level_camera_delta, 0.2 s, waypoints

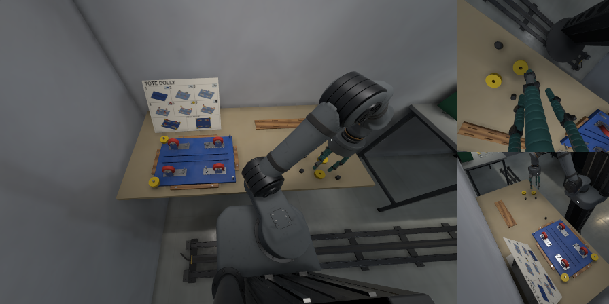R 439 622 353, -2 100 -2, -18 -2 -98, 62. Base. Camera 735, 0 83 56, 100 0 0

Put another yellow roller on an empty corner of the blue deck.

R527539502501502498500 B500500500
